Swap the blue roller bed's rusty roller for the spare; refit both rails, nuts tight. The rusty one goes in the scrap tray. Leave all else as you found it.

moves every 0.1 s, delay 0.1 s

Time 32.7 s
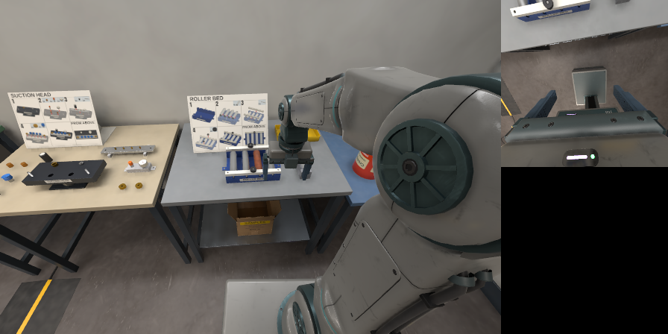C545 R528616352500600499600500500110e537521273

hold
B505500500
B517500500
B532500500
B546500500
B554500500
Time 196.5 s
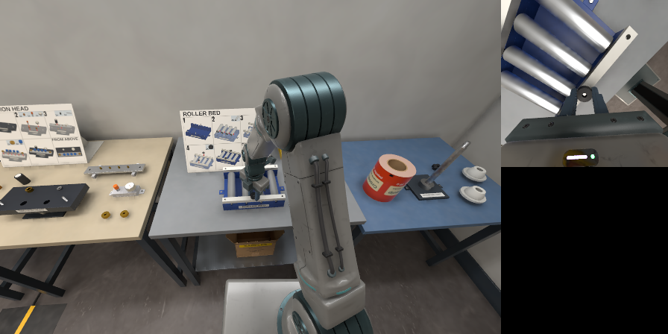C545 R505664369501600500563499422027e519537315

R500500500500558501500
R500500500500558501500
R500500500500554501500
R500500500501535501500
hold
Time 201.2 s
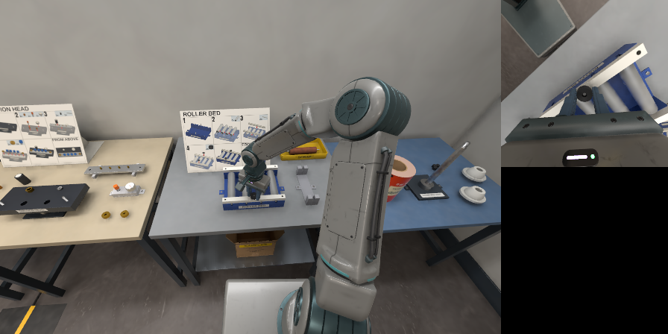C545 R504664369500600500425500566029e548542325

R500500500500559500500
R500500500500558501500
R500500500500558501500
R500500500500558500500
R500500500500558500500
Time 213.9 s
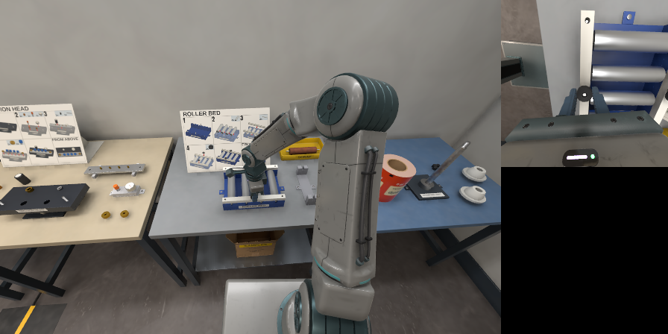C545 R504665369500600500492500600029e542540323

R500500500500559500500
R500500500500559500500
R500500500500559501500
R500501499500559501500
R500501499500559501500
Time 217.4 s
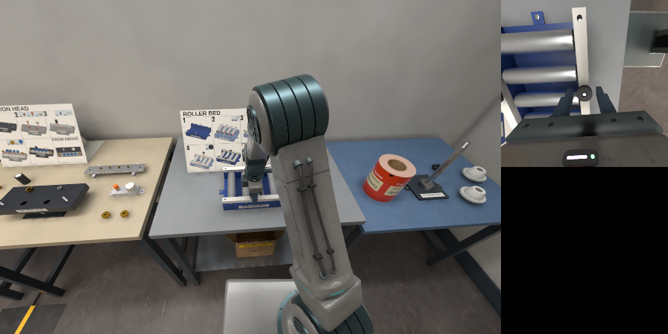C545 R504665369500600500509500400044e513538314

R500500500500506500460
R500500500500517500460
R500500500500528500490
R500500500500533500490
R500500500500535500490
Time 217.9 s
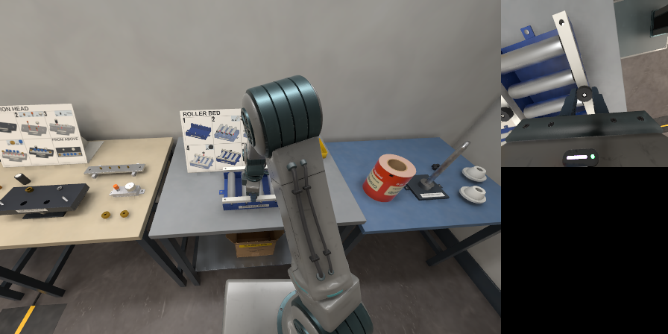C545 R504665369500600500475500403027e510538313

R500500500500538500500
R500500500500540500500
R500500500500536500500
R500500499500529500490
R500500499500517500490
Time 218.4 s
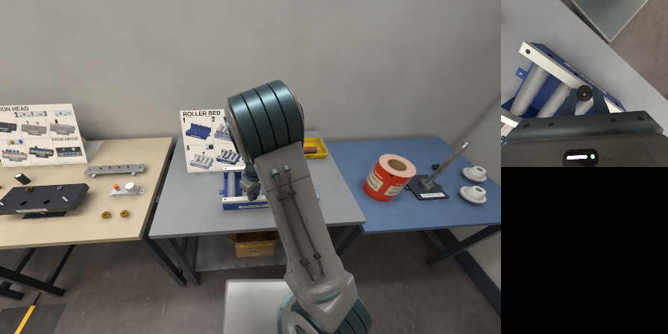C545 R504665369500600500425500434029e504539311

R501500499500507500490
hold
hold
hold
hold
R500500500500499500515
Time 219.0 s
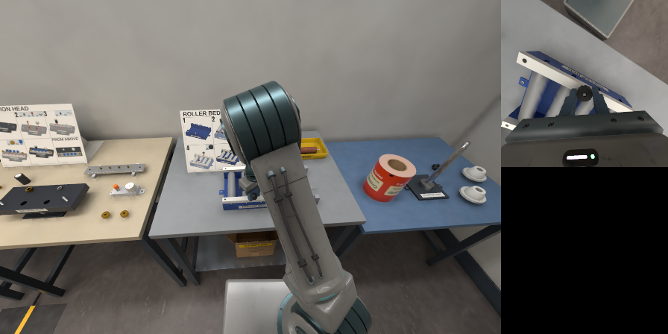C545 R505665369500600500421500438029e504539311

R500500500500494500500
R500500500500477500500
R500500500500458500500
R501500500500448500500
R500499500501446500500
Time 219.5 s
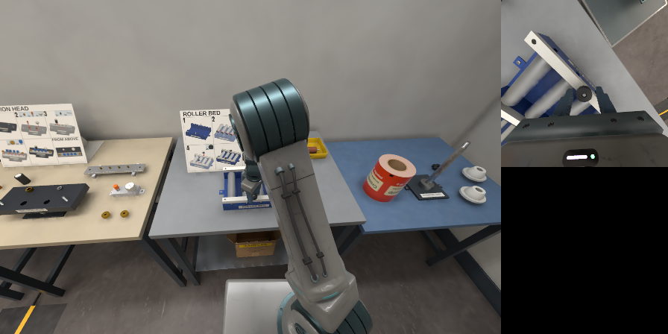C545 R505665369500600500463500407044e508538312

R500499500501447500500
R500500500500447500500
R500500500500446500500
R500500500500450500500
R500499500500468500500
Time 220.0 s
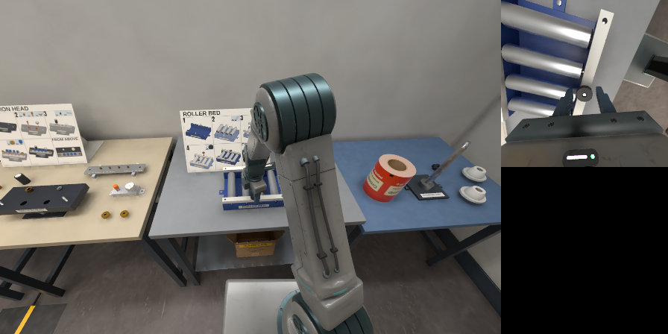C545 R504665369500600500548500412044e516537314

hold
R500500500
hold
hold
hold
R500500500500502500460
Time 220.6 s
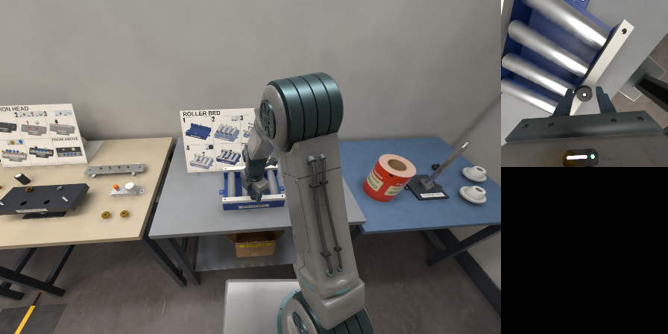C545 R504665369500600500563500423044e518537315

R500500500500507500460
R500500500500526500468
R500500500500546500500
R500500500500557500500
R500500500500557500500e486502496
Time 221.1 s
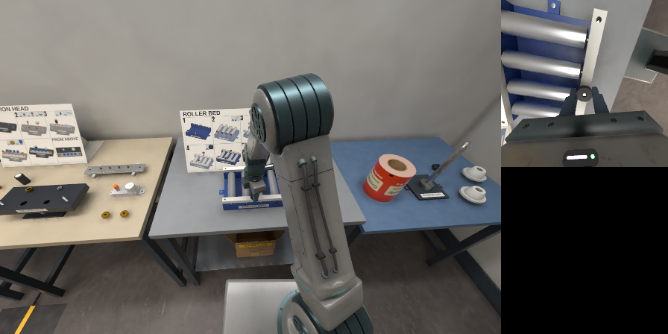C545 R504665369500600500513500401029e513538313

R501500500500553500500
R501500500500546501500
R500500500500536500500
R500500500500526500500
R500500500500515500500
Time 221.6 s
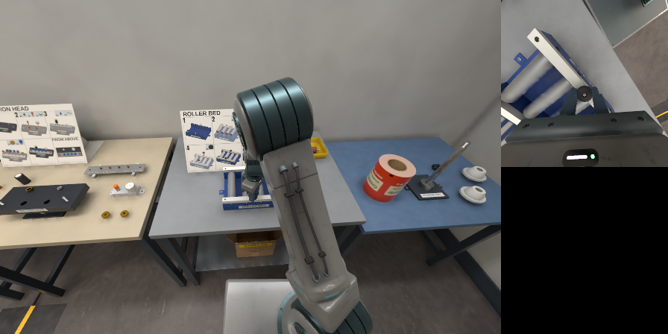C545 R505665369500600500443500418028e507538312

hold
hold
R500500500500502500520
hold
hold
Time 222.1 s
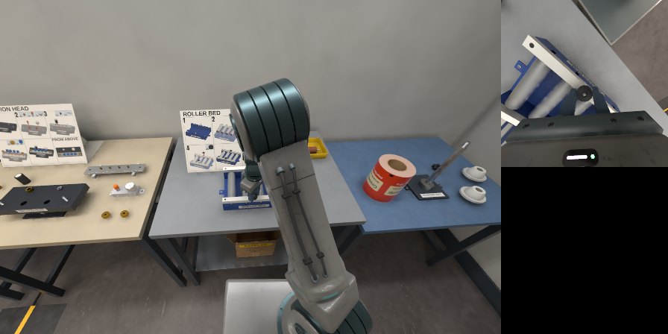C545 R505665369500600500439500421048e507539312

hold
hold
R500495500
R500487500
R500477500
R500470499
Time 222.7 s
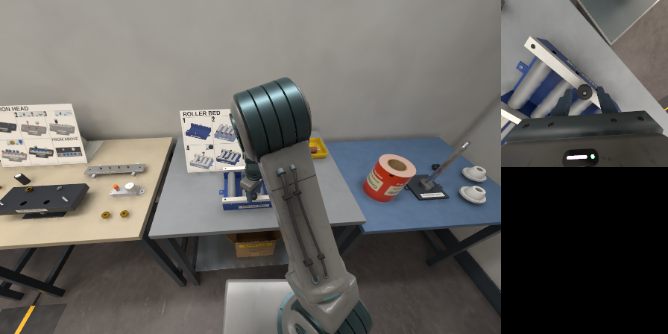C545 R505661369500600500439500421048e508536308

R501459497
R503452493500500500540
R506450483500500500540
R509455473500500500540
R510470469500500500522
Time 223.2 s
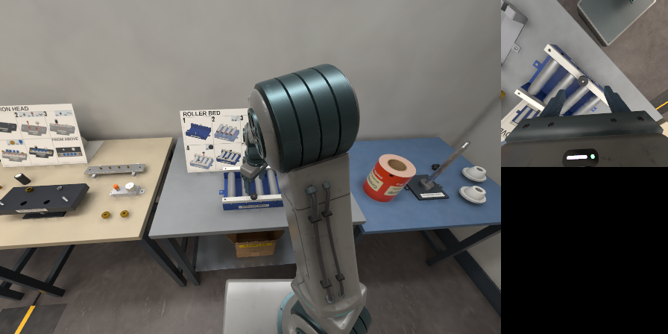C545 R506641366500600501438500421088e515528295

R509486471
R505496483
R502499494499500499500
hold
hold
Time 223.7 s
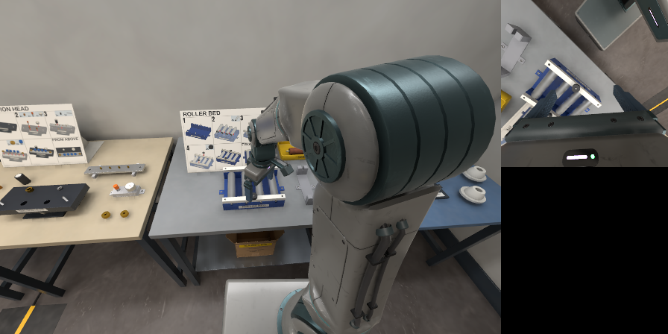C545 R509632355500600501438500421110e525523283

hold
hold
hold
hold
hold
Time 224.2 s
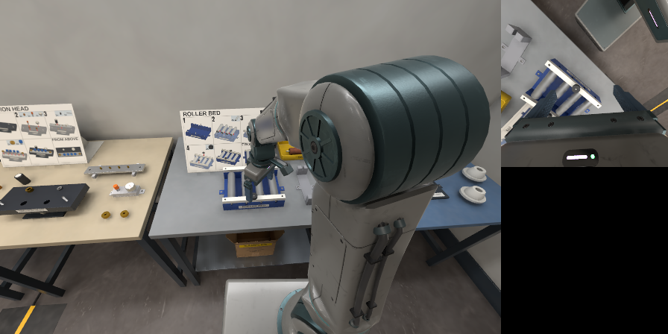C545 R509632355500600500438500421110e525523283

hold
hold
hold
hold
hold
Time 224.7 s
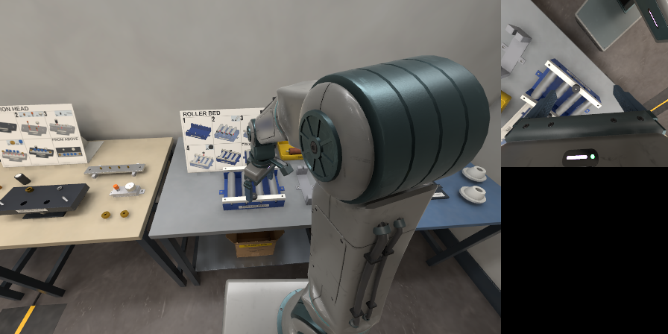C545 R509632355500600500438500421110e525523283

done
